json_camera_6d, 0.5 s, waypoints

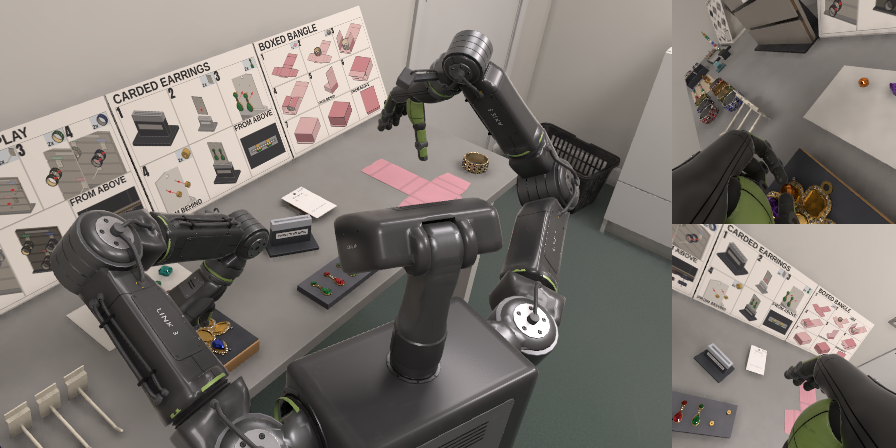R 120 -153 1270, -8 80 59, -53 -53 66, 96, tips 15 -12 123, 21 106 124, 4 106 125, -13 107 122, -28 104 102. L -262 192 1223, -8 80 59, 86 -25 45, 3, tips 18 -33 107, 19 -58 109, 7 -44 63, -10 -43 56, -22 -41 51. Base. Camera 1790, 8 -80 -59
{"right": {"position": [0.120, -0.153, 1.270], "rotation": [-0.846, 0.259, -0.467, -0.528, -0.534, 0.660], "gripper": 0.096, "thumb": [0.015, -0.012, 0.123], "index": [0.021, 0.106, 0.124], "middle": [0.004, 0.106, 0.125], "ring": [-0.013, 0.107, 0.122], "little": [-0.028, 0.104, 0.102]}, "left": {"position": [-0.262, 0.192, 1.223], "rotation": [-0.507, -0.543, 0.669, 0.858, -0.248, 0.449], "gripper": 0.003, "thumb": [0.018, -0.033, 0.107], "index": [0.019, -0.058, 0.109], "middle": [0.007, -0.044, 0.063], "ring": [-0.010, -0.043, 0.056], "little": [-0.022, -0.041, 0.051]}, "base": [0.000, 0.000, 0.000]}

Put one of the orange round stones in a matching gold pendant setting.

{"right": {"position": [0.120, -0.153, 1.270], "rotation": [-0.846, 0.260, -0.466, -0.528, -0.535, 0.660], "gripper": 0.096, "thumb": [0.015, -0.012, 0.123], "index": [0.021, 0.106, 0.124], "middle": [0.004, 0.106, 0.125], "ring": [-0.013, 0.107, 0.122], "little": [-0.028, 0.104, 0.102]}, "left": {"position": [-0.262, 0.202, 1.230], "rotation": [-0.507, -0.543, 0.669, 0.858, -0.248, 0.449], "gripper": 0.000, "thumb": [0.018, -0.041, 0.103], "index": [0.020, -0.049, 0.104], "middle": [0.007, -0.044, 0.063], "ring": [-0.010, -0.044, 0.056], "little": [-0.021, -0.041, 0.051]}, "base": [0.000, 0.000, 0.000]}
